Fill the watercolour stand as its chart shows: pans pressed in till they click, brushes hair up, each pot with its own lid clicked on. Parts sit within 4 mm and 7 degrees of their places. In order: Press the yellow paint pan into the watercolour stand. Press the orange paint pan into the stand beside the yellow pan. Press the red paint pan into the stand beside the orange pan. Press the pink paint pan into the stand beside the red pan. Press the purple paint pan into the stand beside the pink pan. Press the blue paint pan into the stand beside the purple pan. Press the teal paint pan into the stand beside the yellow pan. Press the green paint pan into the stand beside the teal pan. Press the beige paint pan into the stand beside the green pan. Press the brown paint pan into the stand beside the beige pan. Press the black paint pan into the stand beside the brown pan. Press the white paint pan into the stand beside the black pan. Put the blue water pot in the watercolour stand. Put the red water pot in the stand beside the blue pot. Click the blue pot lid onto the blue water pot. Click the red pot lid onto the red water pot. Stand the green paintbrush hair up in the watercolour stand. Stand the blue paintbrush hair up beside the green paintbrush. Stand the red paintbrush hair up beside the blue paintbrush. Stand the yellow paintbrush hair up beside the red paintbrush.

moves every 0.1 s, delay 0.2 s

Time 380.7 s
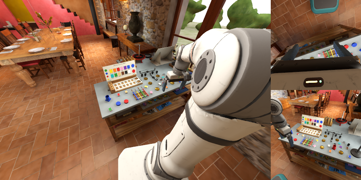C543 R560601360499600500401499484110e535516275

hold
B500500497
B501500489
B502500476
B503500461
R501500500 B503500446
B504500433
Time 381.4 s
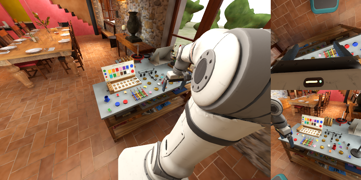C543 R560601360499600500401499484110e535516275

R501500500 B504499420
R501500500 B505499408
B505499398
B506498391
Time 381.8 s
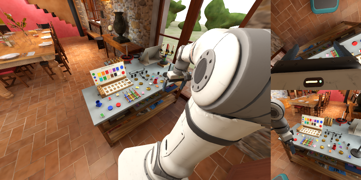C543 R560601360499600500401499484110e535516275

R501500500500501500500 B507498385
B507498381
B506498380
B507495383
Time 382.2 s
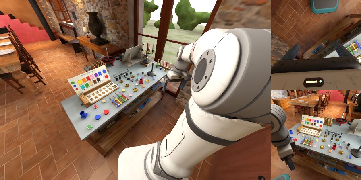C543 R560601360499600500401499485110e535516274

B506496391
B504496398
B505493410
B504493422
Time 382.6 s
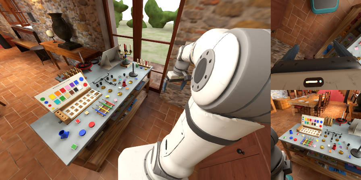C543 R561600361499600500401499485110e536516276

R499501500 B501495435
R497498497 B501492451
R501501502500499500500 B500492466
hold
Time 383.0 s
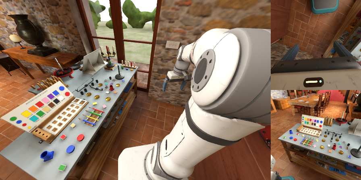C543 R560601360499600500401499485110e535516275

R498499498 B502491493
R499501501 B509491509
B517492528
B525494551
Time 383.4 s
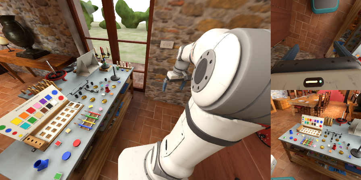C543 R560601361499600500401499484110e535516274

R499499501 B533496573
B540498592
B545499606
R499500500 B550502618
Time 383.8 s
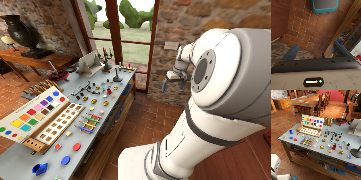C543 R560601361499600500401499484110e535516274

R498500500500499500500 B553505623
R498501501 B554506624
B553508624
B554512615
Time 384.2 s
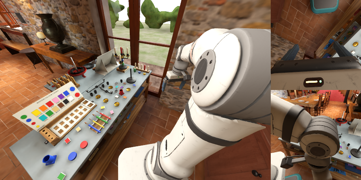C543 R559601360499600500401499483110e535516274

B549511602
B541509588
B537514560
R496500502 B529515537
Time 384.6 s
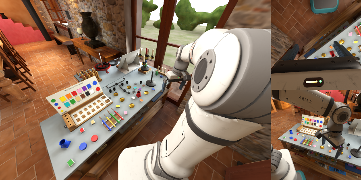C543 R559601361499600500401499483110e533516275

R502500499500501500500 B519513521
R505499496 B511516501
R499500501
R501499499
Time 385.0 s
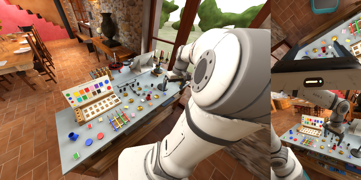C543 R559601360499600500401499484110e535516274

hold
hold
hold
hold
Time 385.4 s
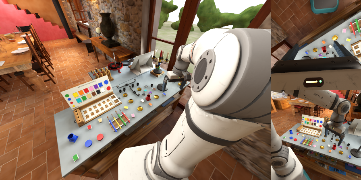C543 R560601361499600500401499484110e535516275

hold
hold
hold
R494505502500496500500 B500500500
R487510503500491500500
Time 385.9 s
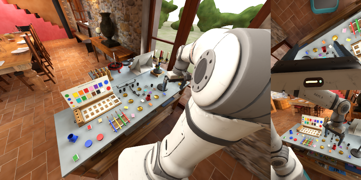C543 R560601360499600500401499484110e535516275

R480516506500486500500
R478519506500483500500
R476520507500481500500
R475521508500481500500
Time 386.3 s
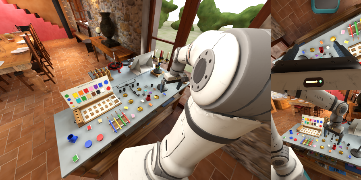C543 R554606362499600500405499470110e535516277

R475520507500481500500
R475520506500482500500
R475521508500482500500
R475521508500482501500
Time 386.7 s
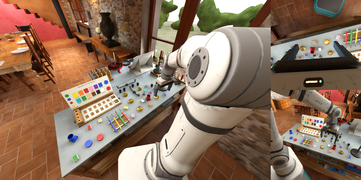C543 R544614365500600500416500446110e535517281

R475521507500481501500
R475520507500481500500
R476521507501481500500
R477522507501482500500
